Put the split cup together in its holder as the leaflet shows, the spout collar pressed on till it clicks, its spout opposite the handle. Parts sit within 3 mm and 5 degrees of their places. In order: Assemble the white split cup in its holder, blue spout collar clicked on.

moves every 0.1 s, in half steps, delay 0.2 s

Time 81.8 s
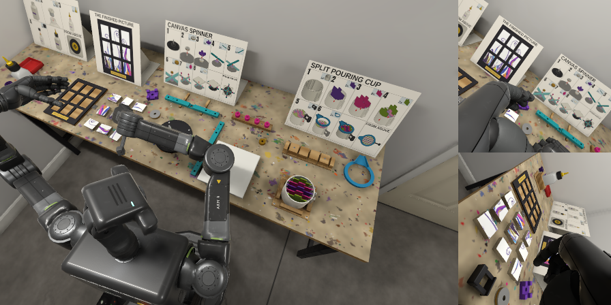C562 R400685388512583554408489537040t515509624i515584625m506543575r490540566l478539560e489663326 L368629375587546519528487405096t515512623i521394624m504394625r487393622l472396602e313678327

hold
hold
hold
hold
R502516510e493506502 L501502496
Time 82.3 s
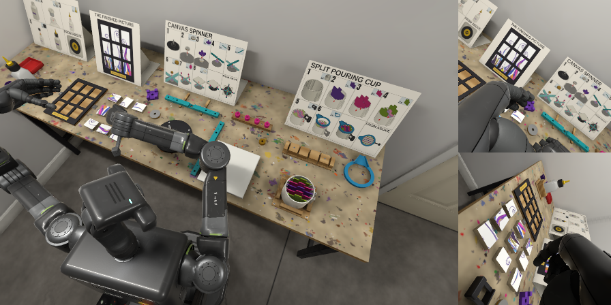C562 R395685387510583555406489533040t515509624i515584625m506543575r490540566l478539560e485663329 L363629373586547523532487406096t515512623i521394624m504394625r487393622l472396602e309678322

R504534524e494504501
R505550538e492504501
R503560541e485516503
R503566531
R503568515
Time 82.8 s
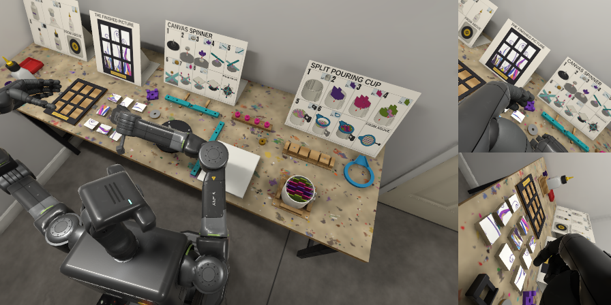C562 R395692393510583555406489534040t515509624i515584625m506543575r490540566l478539560e485662328 L363630373586546523532487406096t515512623i521394624m504394625r487393622l472396602e309679322

R502566504
R501562498
R501552496
R502542494
R504524495500502500500
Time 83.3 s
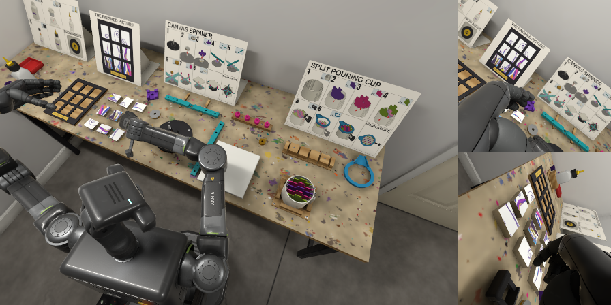C562 R394709397510583555406489533040t515509624i515584625m506543575r490540566l478539560e484669330 L363630373586546523532487406096t515512623i521394624m504394625r487393622l472396602e309678322

hold
R501502496
hold
hold
R503514497
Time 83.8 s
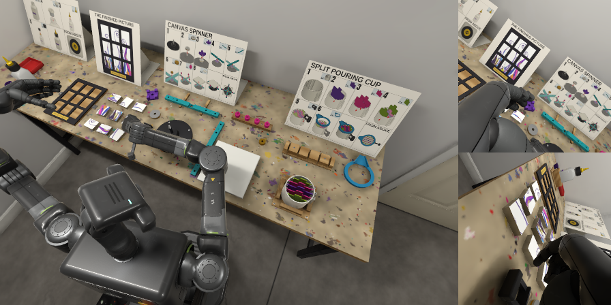C562 R395713397510583555407489534040t515509624i515584625m506543575r490540566l478539560e484673330 L363630373586546523532487406096t515512623i521394624m504394625r487393622l472396602e309678322

R503528497499500502500
R503536497497498500500
R503532497497498500500
R501520496
hold
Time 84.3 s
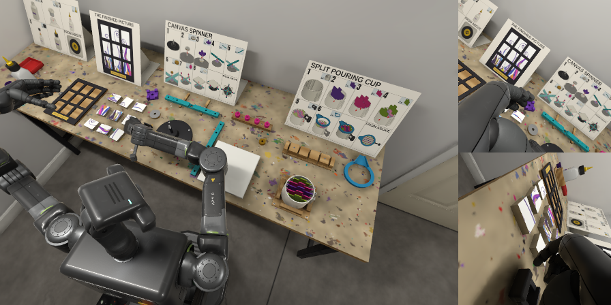C562 R395718397510584554406489534040t515509624i515584625m506543575r490540566l478539560e484676330 L363630373586546523532487406096t515512623i521394624m504394625r487393622l472396602e309678322

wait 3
Rt500505500i500495500
hold
Rt500505500i500495500
Rt500504500i500495500
Rt500503500i500495500
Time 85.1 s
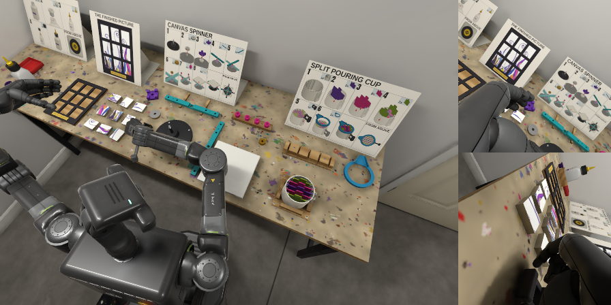C562 R395720397510584553406489534035t515512624i516581625m506543575r490540566l478539560e484677330 L363630373586546523532487406096t515512623i521394624m504394625r487393622l472396602e309678322

Rt500504500i500495500
Rt500504500i500495500
Rt500502500i500498500
Rt500508499i500491498m500500498r500500498l501501498
Rt501515498i501485497m500500497r500500497
R502488494t501517497i502483496m500500497l501501497
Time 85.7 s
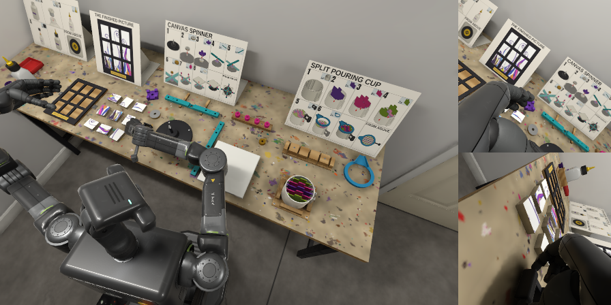C562 R395720397510584553406489534028t515516624i515575626m506543575r490540566l478539560e484677330 L363630373586546523532487406096t515512623i521394624m504394625r487393622l472396602e309678322

R502466494t501519497i502483497m500500497r500500497
R503438497i502483496m500500497r500500497l501500498
R501414496502502501500m500500497l500500498
R510400490502504504500m500500497r500500497l500500498e500454497
R524396483500508510500e516436493
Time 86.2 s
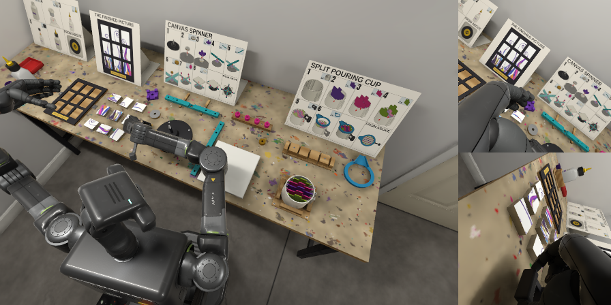C562 R395713397510584553406489534026t515518624i515573625m506544570r490540562l479540556e484674330 L363630373586546523532487406096t515512623i521394624m504394625r487393622l472396602e309678322

R545406477496514517500m500500497r500501497l500501498e542446490
R557428469492520525500e560476490
R568448465489522530500m500500497r500501498l500501498e573500490
R569456466487524531500e577506485
R569458466489524532500e572510484
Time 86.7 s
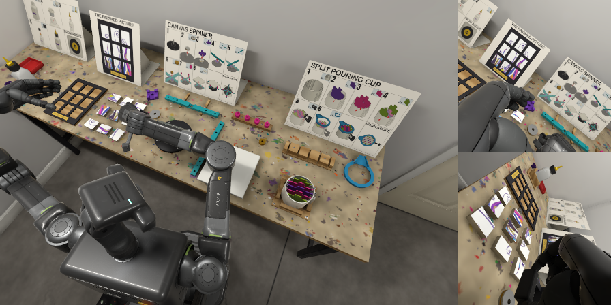C562 R400692394506585552410482540026t515518624i515573625m506544566r490541558l478540553e493660328 L363630373586546523532487406096t515512623i521394624m504394625r487393622l472396602e309679322

R568458465489522532500m500501499r500501499l500501499e573512480
R570458465487522531500e569516479
R570458465487524531500e563526480
R569464466487524531500m500501499r500501499
R569466466487522531500
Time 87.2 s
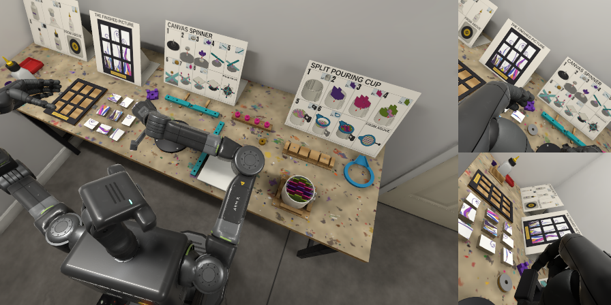C562 R417680386491590543428464560026t515518624i515573625m506544563r490542557l478542552e514660323 L363630373586546523532487406096t515512623i521394624m504394625r487393622l472396602e309679322

R570468465487522531500
R569472464490522531500
R568474465490524531500
R568474465487524531500
R568476465487522531500
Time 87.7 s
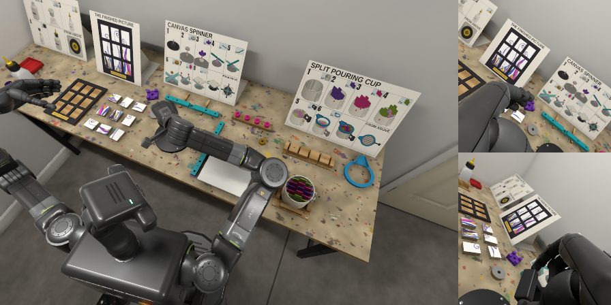C562 R436670378472589537456455578027t515517624i515573625m506545562r490543556l478542551e530665315 L363629373586546522532487406096t515512623i521394624m504394625r487393622l472396602e309679322

R570476465489522530500e550516455
R570478465489524530500e549516453
R569476464489524532500e545518452
R569480464489522532500e544524450
R569484464489522532500e540522448
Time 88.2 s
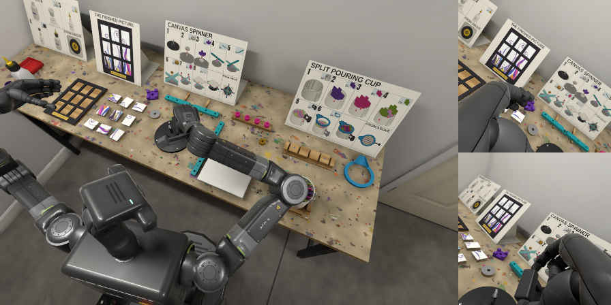C562 R453663370457583535486455588027t515517624i515573625m506545562r490543556l478542551e544668304 L363629373586546522532487406096t515512623i521394624m504394625r487393622l472396602e309679322

R566488464487522531500
R568490465489522530500
R569490464489522530500
R567492462489524532500
R566492464489524532500
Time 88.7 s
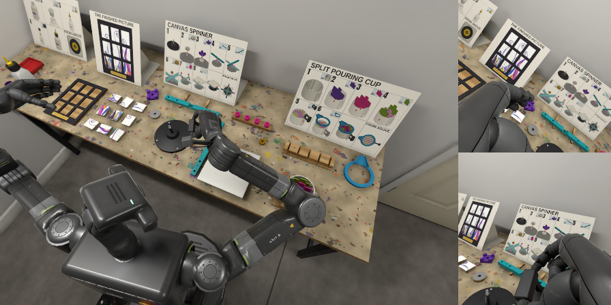C562 R469659362442572537516465592027t515517624i515573625m506545562r490543556l478542551e556672289 L363629373586546523532487406096t515512623i521394624m504394625r487393622l472396602e309679322

R567494462489522532500
R567496462490522531500
R569496464490522531500e517510429
R566498464489522530500e514502426
R567500462487522531500e510502425
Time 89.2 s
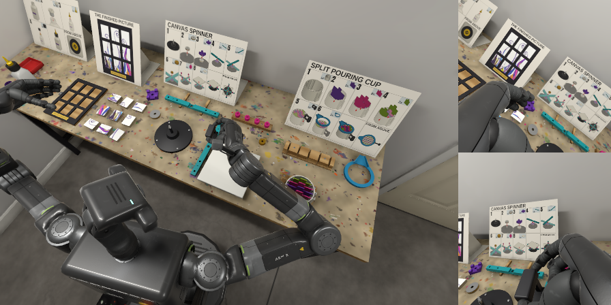C562 R485657354432560543540480590027t515518624i515573625m506545562r490543556l478542551e564676270 L363629373586546523532487406096t515512623i521394624m504394625r487393622l472396602e309679322

R567506462489524532500 L500500497
R566508464489524532500
R566510464490522531500
R565510463490522531500
R565510463487522531500
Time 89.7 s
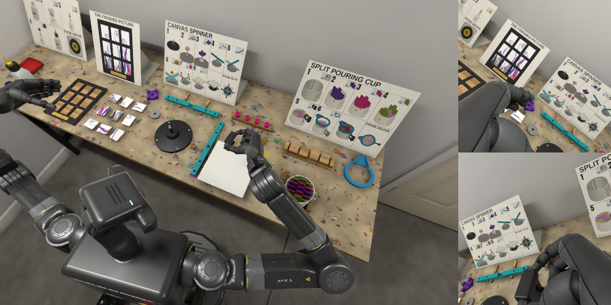C562 R502656346428545552560503580027t515518624i515573625m506545562r490543556l478542551e567676247 L363629373586546523532487406096t515512623i521394624m504394625r487393622l472396602e309679322

R566510461487522531500
R566512461487524531500
R565514463490524531500
R565516463490522531500
R565518463490522531500e480494458
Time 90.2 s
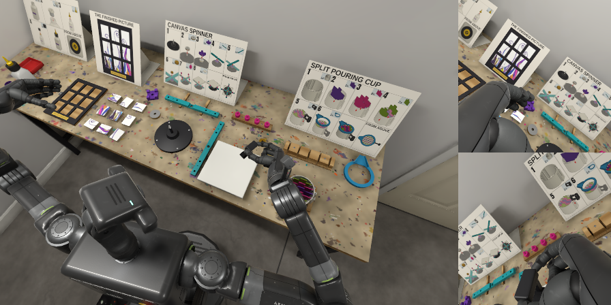C562 R520658338429530564571531563027t515518624i515573625m506545562r490543556l478542551e563674224 L363629373586546523532487406096t515512623i521394624m504394625r487393622l472396602e309679322

R565522463487524531500e484500466
R563524461487524531500
R565526463487522531500
R563526461490522531500
R562528463490522531500
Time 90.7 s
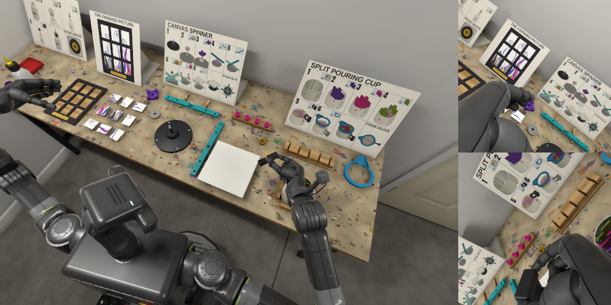C562 R537663330437519575570557544027t515518624i515573625m506545562r490543556l478542551e555672208 L363629373586547523532487406096t515512623i521394624m504394625r487393622l472396602e309679322

R562528463487524531500
R565528463487524531500
R563530464489524532500
R562532463490522531500e498498499
R560536464489522530500e502498501
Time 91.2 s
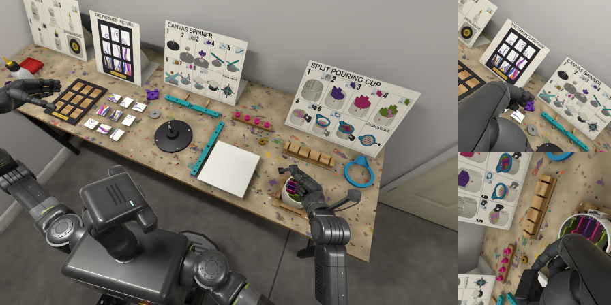C562 R554669322449511585558578524027t515518624i515573625m506545562r490543556l478542551e549670198 L363629373586546523532487406096t515512623i521394624m504394625r487393622l472396602e309679322

R562538463487524531500e503496503
R560540464487524531500
R562540463490524531500
R562542463490524531500
R560540464489522532500
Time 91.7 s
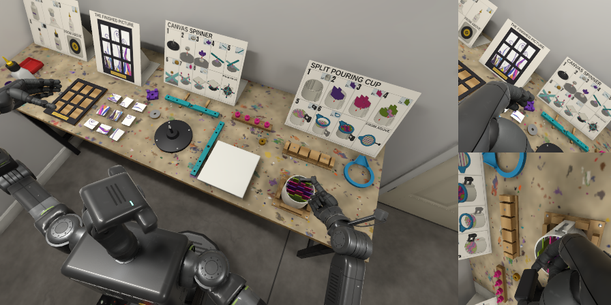C562 R570678314465508593537593506027t515518624i515573625m506545562r490543556l478542551e546669194 L363629373586547523532487406096t515512623i521394624m504394625r487393622l472396602e309679322

R560540464487522531500
R554546469489522530500
R539552478491520524500
R516554487493514518500
R494550498
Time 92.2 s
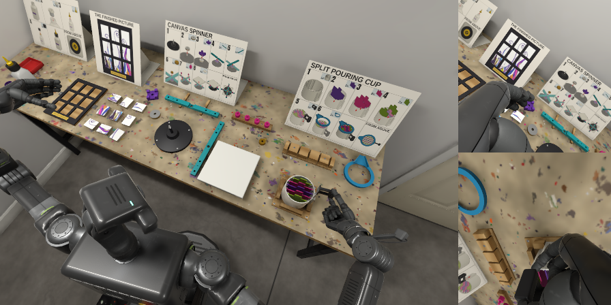C562 R586688306481511598510599491027t515518624i515573625m506545562r490543556l478542551e546668195 L363629373586547523532487406096t515512623i521394624m504394625r487393622l472396602e309679322

R483536504
R487518503500500500500
hold
hold
hold
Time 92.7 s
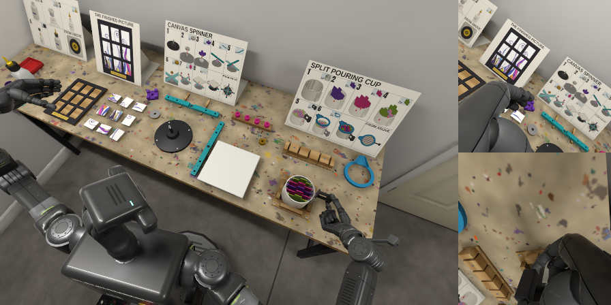C562 R587698305487512598502599488027t515518624i515573625m506545562r490543556l478542551e546667195 L363629373586547523532487406096t515512623i521394624m504394625r487393622l472396602e309679322

hold
hold
R497500500
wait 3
R498502499503500500500
R500508500504498501500
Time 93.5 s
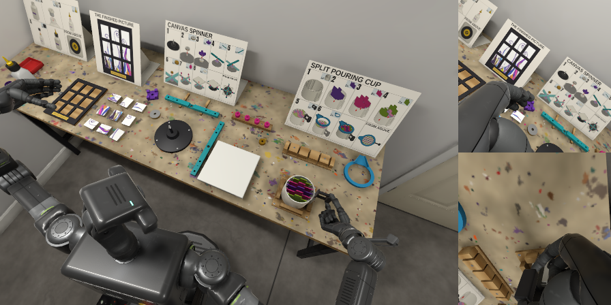C562 R587698306487512598501599488027t515518624i515573625m506545562r490543556l478542551e546667195 L363629373586547523532487406096t515512623i521394624m504394625r487393622l472396602e309679322

R502510501506498502500
R500510500
R498510499
R498510496
R500510497
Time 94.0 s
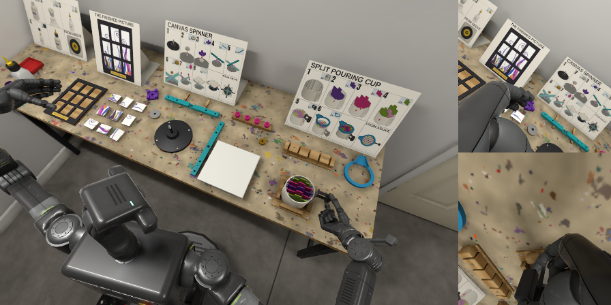C562 R587700306486509599500600491027t515518624i515573625m506545562r490543556l478542551e546668195 L363629373586547523532487406096t515512623i521394624m504394625r487393622l472396602e309679322

R500510497
R498508499
hold
hold
Rt502519496i502484497
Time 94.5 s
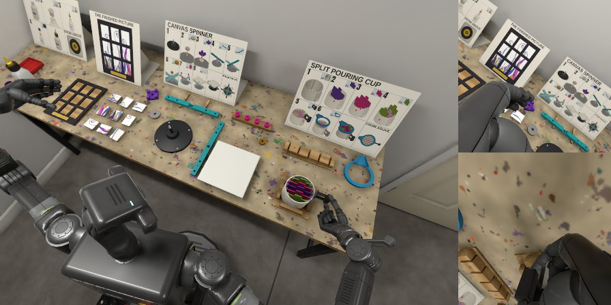C562 R587702306486509599501600491027t515518624i515573625m506545562r490543556l478542551e546669195 L363629373586547523532487406096t515512623i521394624m504394625r487393622l472396602e309679322

R500502497
R500504497
R500516497
R500528497
R500538497e516512516
R500540497498498499500e516514516
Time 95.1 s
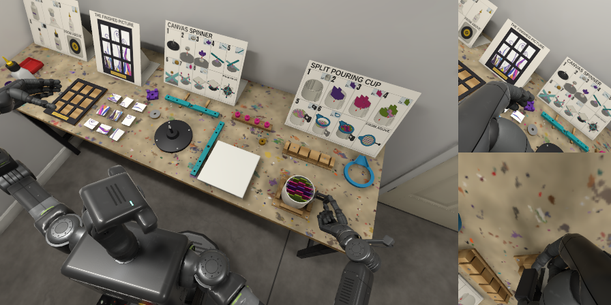C562 R587703306486509599500600491026t515518624i516574626m506545562r490543556l478542551e546669195 L363629373586547523532487406096t515512623i521394624m504394625r487393622l472396602e309679322

R500534497
R500528497
R498516499
hold
hold
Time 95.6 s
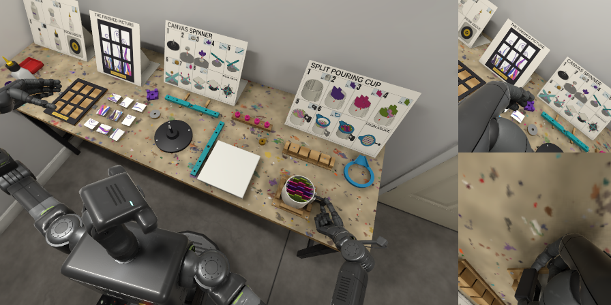C562 R587712306485510598501600490026t515518624i515574626m506545562r490543556l478542551e547671196 L363629373586547523532487406096t515512623i521394624m504394625r487393622l472396602e309679322

hold
R500502497t501514498i501487498
Rt500505499i500496499
Rt500499500i500501500
Rt500499500i500502500
Rt500499500i500502500
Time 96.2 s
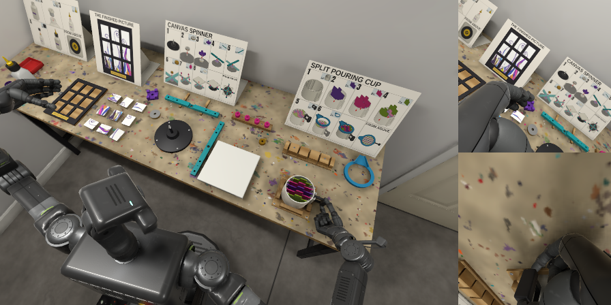C562 R587713306485510598501599490028t515516624i515574625m506545562r490543556l478542551e547671196 L363629373586547523532487406096t515512623i521394624m504394625r487393622l472396602e309679322

Rt500499500i500502500
Rt500496500i500505500m500499502r500499501l500499501
Rm500499505r500497503l500500503
Rt500498500i500503500m500499506r500498506l500499504
Rt500501500m500500506l501498506
R499500494m500500506r500500503
R502496476m500499505r500500502l500500502
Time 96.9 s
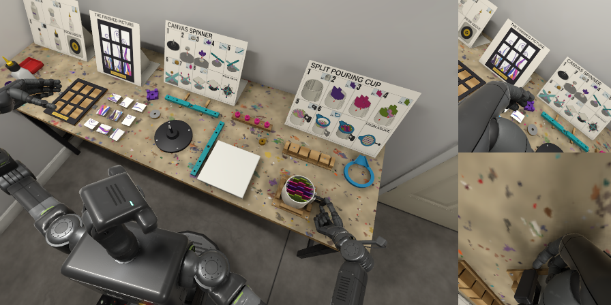C562 R587713306485510598501599490035t515512624i515580626m506544567r490540559l478542554e547671196 L363629373586547523532487406096t515512623i521394624m504394625r487393622l472396602e309679322

R504486454r500500502l500500502
R506460445m500500502r500500502
R507432451r500500502
R507408467500498497500r500500502l501499501
R509402486497494495500
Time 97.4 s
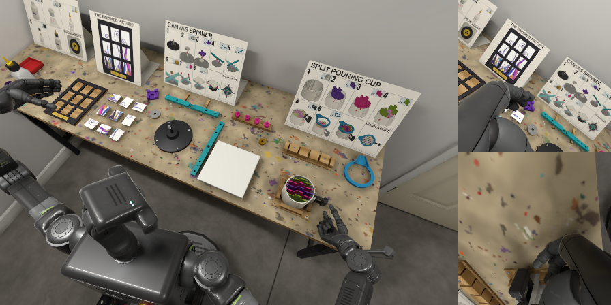C562 R588707298485510598501600490033t515513624i515580626m506543574r490540564l478540559e543671192 L364629373586547523532487406096t515512623i521394624m504394625r487393622l472396602e309679322

R516424506492488488500
R528456520485480480500
R532484527482476475500
R534500531482476475500
R531508531483478476500
